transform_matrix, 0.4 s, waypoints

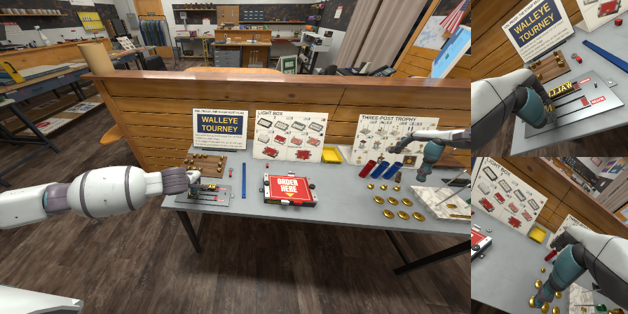R 620 -559 292, 0 0 -100, 100 0 0, 119, tips 21 -14 152, 30 130 154, 6 130 155. L 561 250 52, 0 -1 -100, -99 -16 0, 7, tips 22 -40 153, 23 -79 155, 9 -56 79. Base. Head 7 42. Camera 135 11 688, 74 9 -67, 12 -99 0
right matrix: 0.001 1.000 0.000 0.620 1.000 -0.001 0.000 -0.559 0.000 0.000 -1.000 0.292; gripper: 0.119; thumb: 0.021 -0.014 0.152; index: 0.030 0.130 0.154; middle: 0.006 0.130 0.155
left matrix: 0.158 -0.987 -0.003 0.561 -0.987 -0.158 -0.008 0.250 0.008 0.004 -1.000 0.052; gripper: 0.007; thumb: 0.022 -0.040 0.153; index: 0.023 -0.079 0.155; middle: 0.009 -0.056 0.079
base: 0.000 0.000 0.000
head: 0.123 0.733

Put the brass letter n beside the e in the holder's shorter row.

left matrix: 0.155 -0.988 -0.006 0.561 -0.988 -0.155 -0.006 0.250 0.005 0.007 -1.000 0.051; gripper: 0.000; thumb: 0.022 -0.053 0.150; index: 0.025 -0.065 0.151
